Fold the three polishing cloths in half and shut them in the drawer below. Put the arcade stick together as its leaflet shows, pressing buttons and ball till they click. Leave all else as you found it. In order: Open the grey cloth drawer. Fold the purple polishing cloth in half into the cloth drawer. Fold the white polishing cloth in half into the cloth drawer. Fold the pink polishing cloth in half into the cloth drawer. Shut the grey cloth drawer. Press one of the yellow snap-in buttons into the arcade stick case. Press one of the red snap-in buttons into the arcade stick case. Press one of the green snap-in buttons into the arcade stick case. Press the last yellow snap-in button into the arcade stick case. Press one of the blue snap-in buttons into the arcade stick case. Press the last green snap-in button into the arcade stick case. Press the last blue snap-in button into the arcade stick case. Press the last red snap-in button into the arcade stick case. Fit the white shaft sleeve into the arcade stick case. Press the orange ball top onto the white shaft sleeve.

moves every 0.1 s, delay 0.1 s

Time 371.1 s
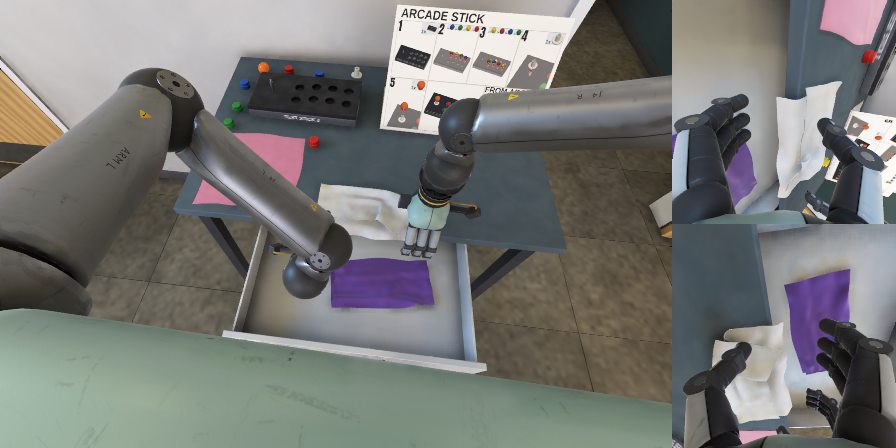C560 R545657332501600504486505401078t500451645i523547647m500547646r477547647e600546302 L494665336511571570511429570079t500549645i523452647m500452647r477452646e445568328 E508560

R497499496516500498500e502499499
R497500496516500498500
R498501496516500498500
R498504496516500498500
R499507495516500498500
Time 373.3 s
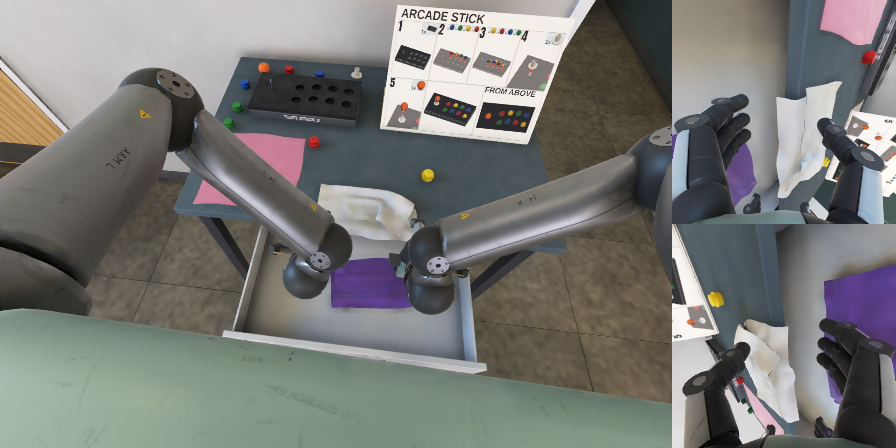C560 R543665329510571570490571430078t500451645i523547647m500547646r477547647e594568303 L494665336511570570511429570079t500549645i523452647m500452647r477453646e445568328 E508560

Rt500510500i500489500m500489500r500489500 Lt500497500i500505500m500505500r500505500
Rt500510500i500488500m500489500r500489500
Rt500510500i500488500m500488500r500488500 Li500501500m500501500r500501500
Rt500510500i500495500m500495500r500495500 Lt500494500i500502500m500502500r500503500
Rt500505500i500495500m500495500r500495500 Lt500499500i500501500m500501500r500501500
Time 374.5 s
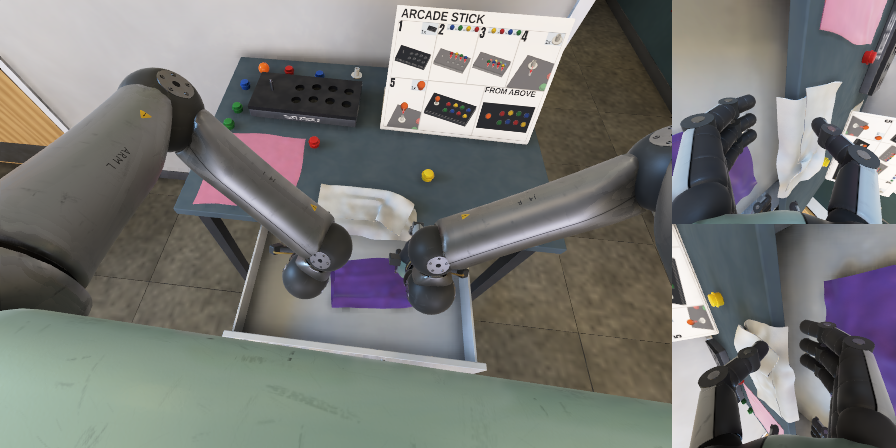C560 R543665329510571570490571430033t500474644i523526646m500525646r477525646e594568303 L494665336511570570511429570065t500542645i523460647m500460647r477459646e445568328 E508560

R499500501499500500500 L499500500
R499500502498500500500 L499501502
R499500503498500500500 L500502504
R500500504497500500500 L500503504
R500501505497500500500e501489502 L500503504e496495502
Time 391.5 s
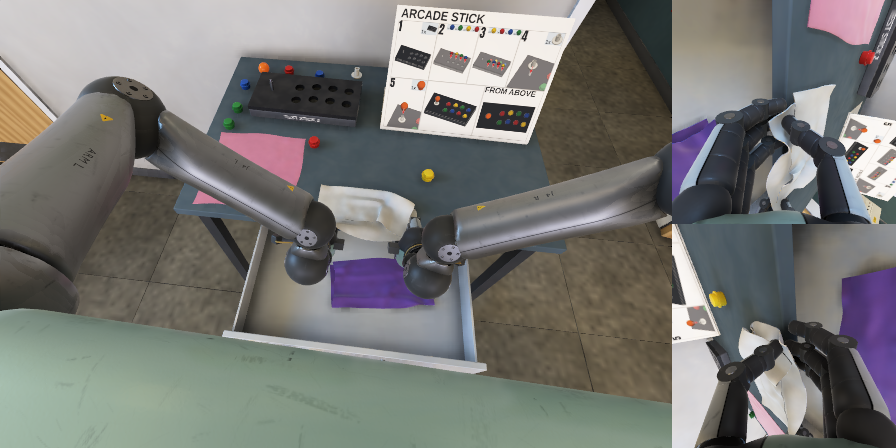C560 R543666336510571570490571430000t500490645i523514647m500507645r477515647e600567300 L494665342511570570511429570000t500506646i523493645m500489649r477501644e432571327 E508560

R500493500498500500500 L500493500498500500500
R500490500497500500500 L500490501497500500500
R500487500496500501500 L499487501496500501500
R500485501495500501500 L499485501495500501500
R500483503495500500500 L500483502494500501500
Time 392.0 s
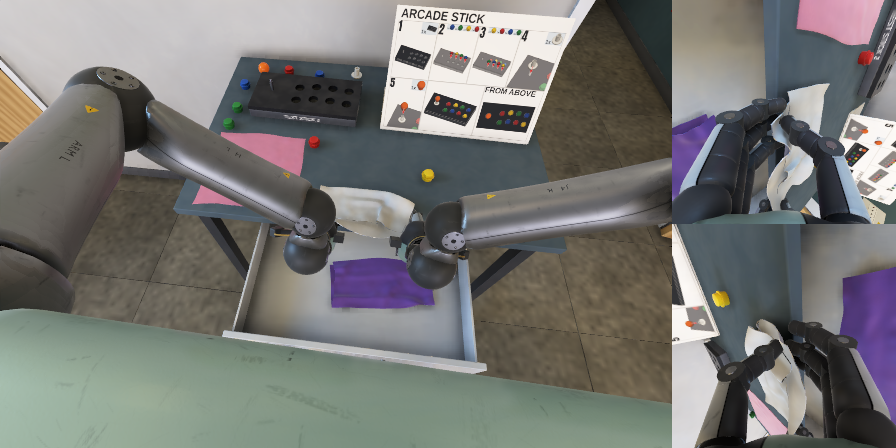C560 R543661336509574566489567426000t500490645i523514647m500507645r477515647e603567298 L494660343510574566511433573000t500505645i523493645m500489649r477501644e430568327 E508560

R500482503494500500500 L501482503493500501500
R500481504493500501500 L500482504492499501500
R500480505491500501500 L500481505492499501500e493479503
R500480505491500501500 L501480505491500501500
R501479505491500501500 L501479505491500501500
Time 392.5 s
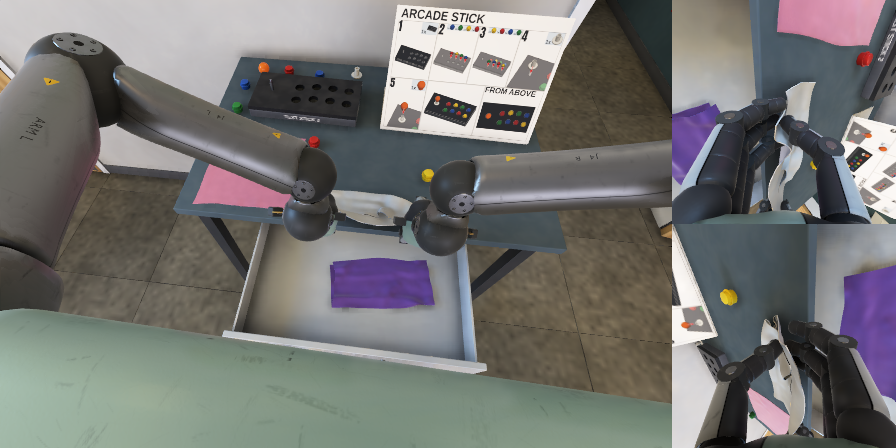C560 R544652338508583555489556418000t500490645i523514647m500507645r477515647e605561298 L494651345509583555512444582000t500505645i523493645m500488650r477501644e427559328 E508560

R501479505490500502500 L501479505491500501500
R500479505491500502500e502477501 L501480505491500501500e496477501
R500481505492500501500e497472504 L501481505491500501500e501472502
R500484504492500501500e496474504 L501484504492500501500
R500485504493500501500e497480502 L500485504493500501500
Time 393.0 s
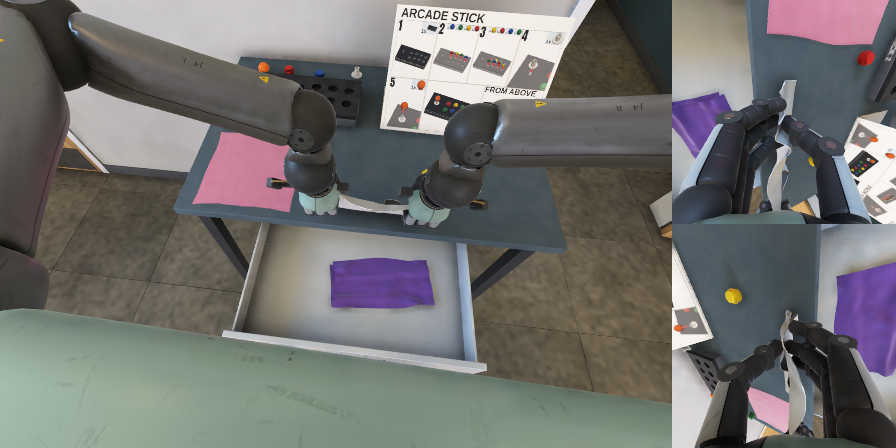C560 R544641341506592539487540409000t500490645i523514647m500507645r477515647e606546299 L495640348507592539513461591000t500505645i523493645m500488650r477501644e424544328 E508560

R500488502494500500500e497484501 L499488503495500501500
R500489502495500500500e497487501 L500489503496500501500
R500490502496500501500e498491500 L501491501496500501500e501491500
R500493501497500501500 L501493500497500500500e504491500
R500496500 Le503494500
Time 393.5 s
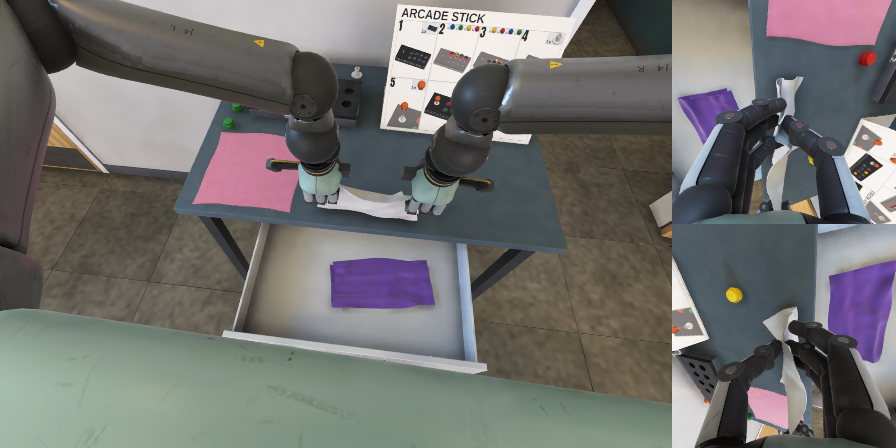C560 R545636343505595531486532406000t500490645i523514647m500507645r477515647e605541299 L495635349505595532514468594000t500504645i523493645m500488650r477501644e424541328 E508560

hold
hold
L499499500
hold
hold
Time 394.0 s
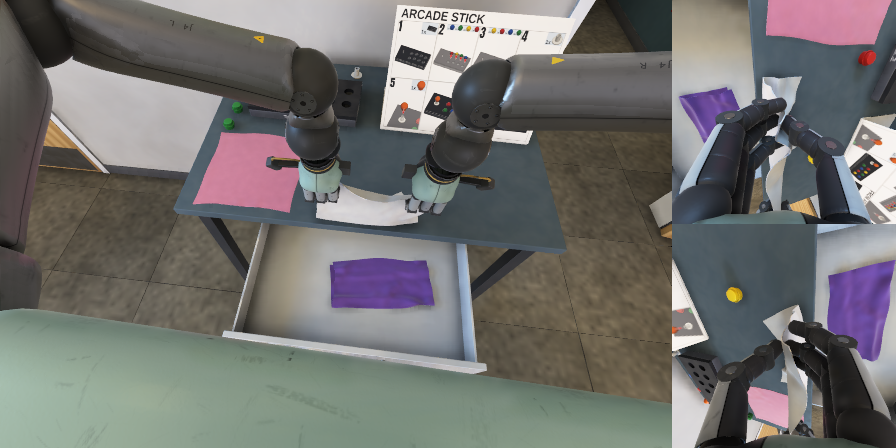C560 R544636343504595531486531406000t500490645i523514647m500507645r477515647e605540299 L495635350506595531514469594000t500504645i523493645m500488650r477501644e424539328 E508560

hold
hold
R500499499
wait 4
Lt500503499i500494502m500502499r500497500
hold
Lt500503499i500494501r500496500
Li500496501m500503499r500496501
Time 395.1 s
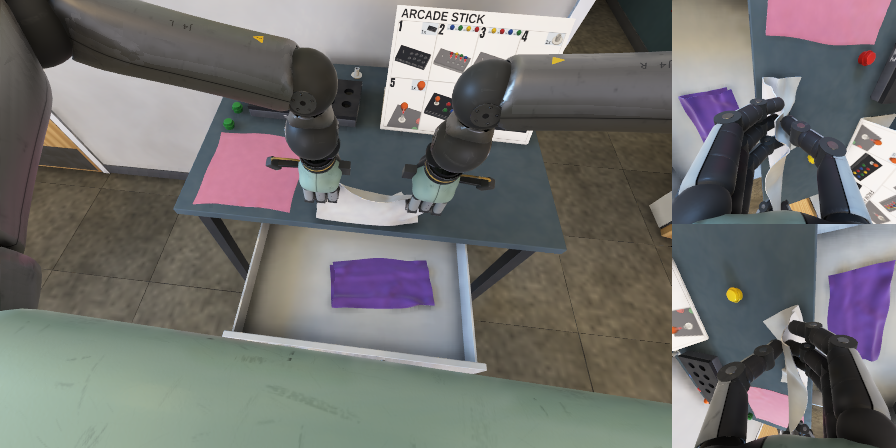C560 R545636343504595531486531406000t500490645i523514647m500507645r477515647e605540299 L495635350506595531514468594000t500507644i523489646m500489649r477499644e424539328 E508560

Lm500502498r500495501
Lr500495501
Lm500502498r500495501
Lm500503498r500495501
Lm500504498r500494501
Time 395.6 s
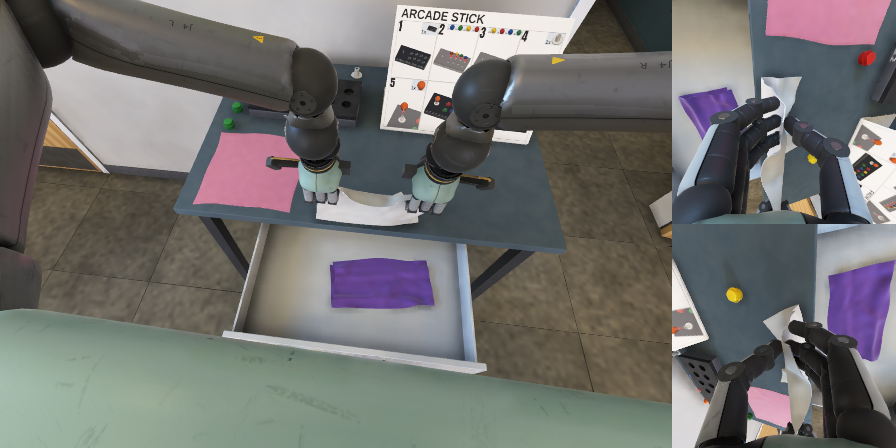C560 R545636343504595531486531406000t500490645i523514647m500507645r477515647e605540299 L495635350506595531514468594000t500508644i523486647m500490647r477493645e424539328 E508560

Lm500504498r500494501
Lm500504498r500495501
hold
Lm500504498
hold
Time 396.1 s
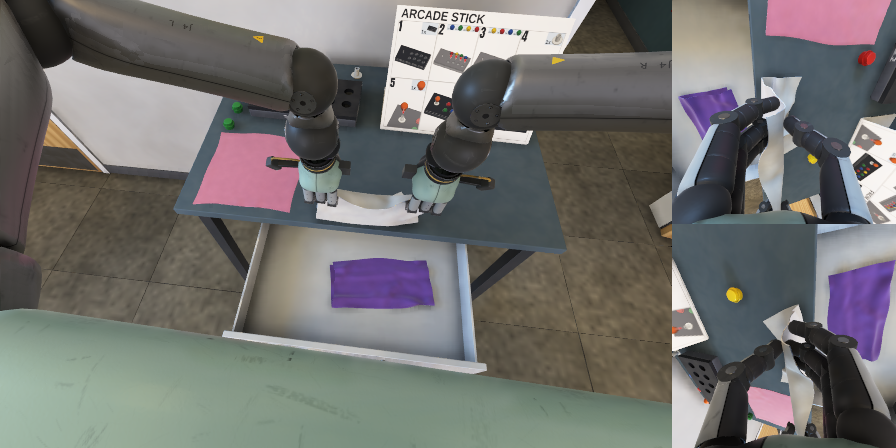C560 R545636343504595531486531406000t500490645i523514647m500507645r477515647e605540299 L495635350506595531514468594000t500509644i523486647m500492647r477486646e424539328 E508560

R500497499499500500500 L500497499499500501500m500504498
R500494499498500500500 L499495499498500501500
R500491499498500500500 L499491499497500500500
R500489499497500501500e498489500 L499488499496500500500e500489498
R500486500495500501500e496482499 L500486499495500501500e504483499
R500484499494500501500e495482500 L500484500495500501500e504483498
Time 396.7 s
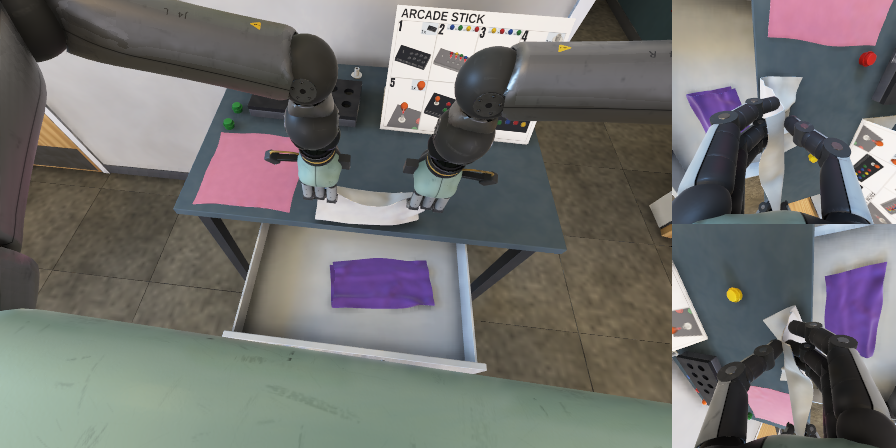C560 R545632343504596527486528405000t500490645i523514647m500507645r477515647e605537298 L495632350505596527514473595000t500509644i523486647m500492646r477486646e424536327 E508560

R500481499493500501500e495482499 L499481500494500501500e502486498
R501479499492500501500e494479498 L499479500492500501500e502484497
R500475499492500501500e492474497 L499476499491499501500e504478496
R500474497492500501500e491474497 L499474497491499501500e506475494
R500474495492500501500e493478496 L499473495493500501500e506474493
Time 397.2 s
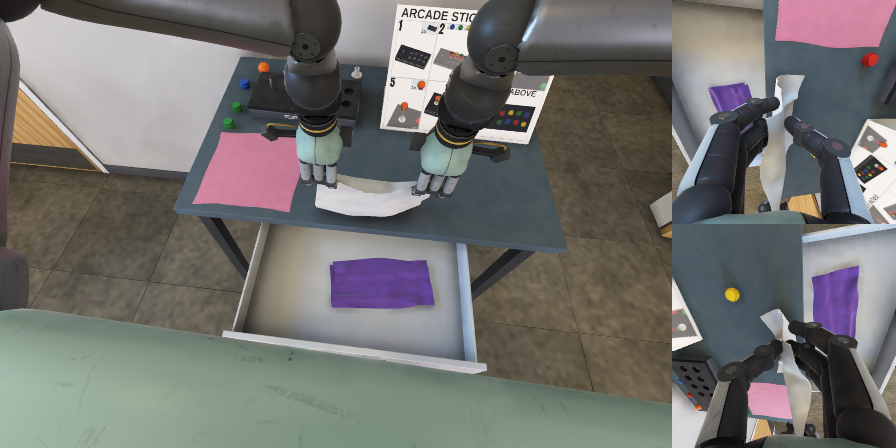C560 R545621342502599513486513402000t500490645i523514647m500507645r477515647e602522297 L494620349502599512514487598000t500509644i523486647m500492646r477486646e425523325 E508560

R499474492494500501500e496483496 L498473492494500501500e504477493
R498475489495499501500e496483495 L498475490495500501500e502479493
R498476487495499500500e495480493 L498477488495500501500e503479492
R498481485496500500500e496483493 L498481485496500501500e501482492
R498487483e500489494 L497486483498500500500e498489494
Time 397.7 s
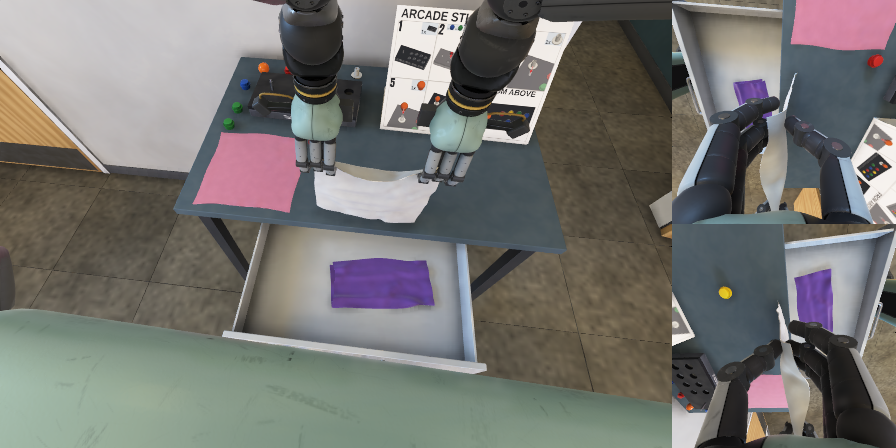C560 R544609338500600503486503401000t500490645i523514647m500507645r477515647e600513294 L493608345501600503515497599000t500509645i523486647m500492646r477486646e426512321 E508560

R498493482498500500500 L497492481499500500500
R497497481499500500500 L498497481499500500500
R497500482 L498500483
R498500484 L498501484
R498500487 L498500486
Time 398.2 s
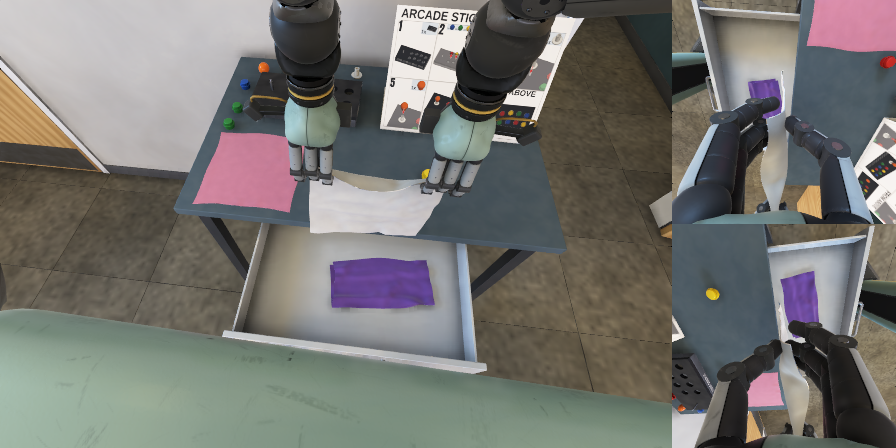C560 R543605329500600500486500401000t500490645i523514647m500507645r477515647e603510291 L492605336501600500515500599000t500509645i523486647m500492646r477486646e423509319 E508560

R498500489 L498500489
R499500492 L498500493
hold
hold
hold
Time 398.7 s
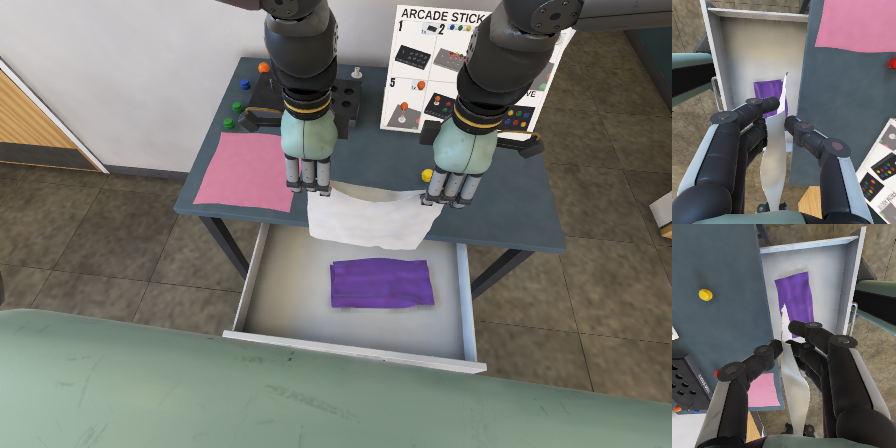C560 R543605325500600500486500401000t500490645i523514647m500507645r477515647e604510290 L491605332501600500515500599000t500509645i523486647m500492646r477486646e422509319 E508560

hold
hold
hold
hold
hold
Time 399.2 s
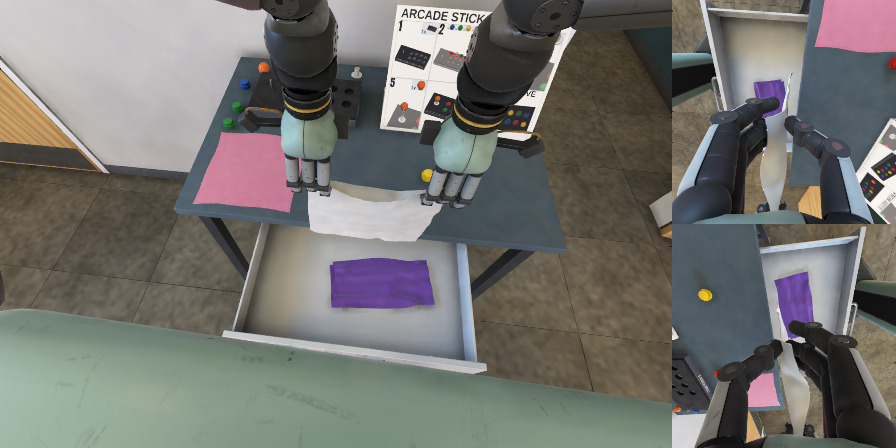C560 R543605325500600500486500401000t500490645i523514647m500507645r477515647e604510290 L491605332501600500515500599000t500509645i523486647m500492646r477486646e422509319 E508560

hold
hold
hold
hold
hold
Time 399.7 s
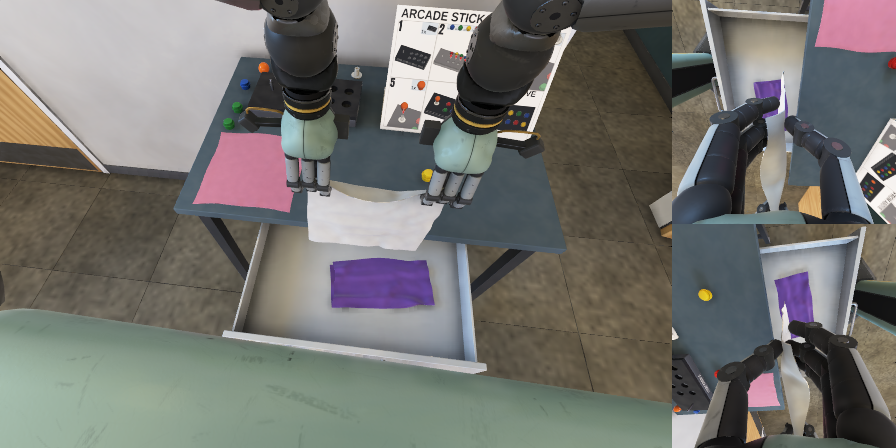C560 R543605325500600500486500401000t500490645i523514647m500507645r477515647e604510290 L491605332501600500515500599000t500509645i523486647m500492646r477486646e422509319 E508560

hold
hold
hold
hold
hold
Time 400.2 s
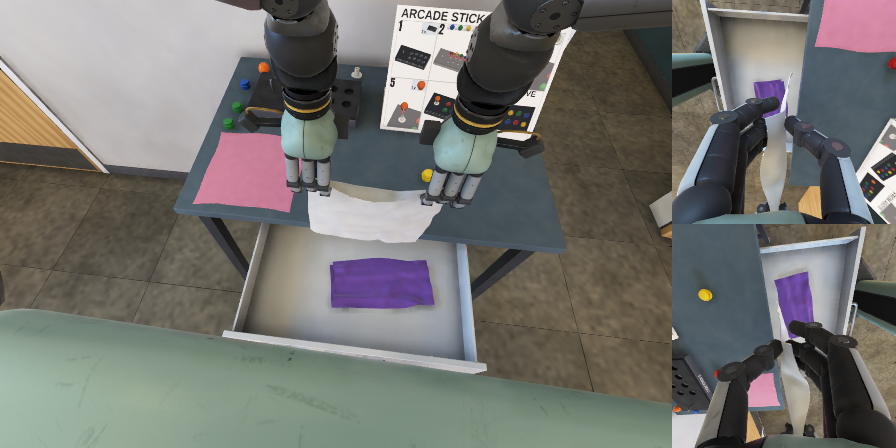C560 R543605325500600500486500401000t500490645i523514647m500507645r477515647e604510290 L491605332501600500515500599000t500509645i523486647m500492646r477486646e422509319 E508560

hold
hold
hold
hold
hold
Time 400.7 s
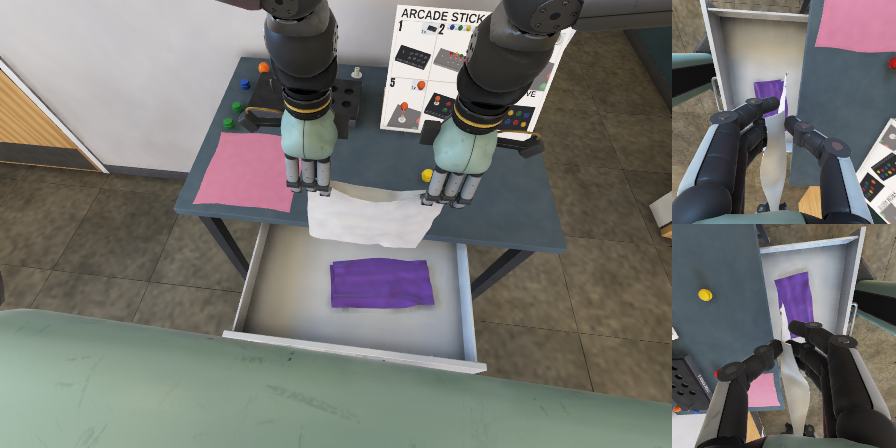C560 R543605325500600500486500401000t500490645i523514647m500507645r477515647e604510290 L491605332501600500515500599000t500509645i523486647m500492646r477486646e422509319 E508560

hold
hold
hold
hold
hold
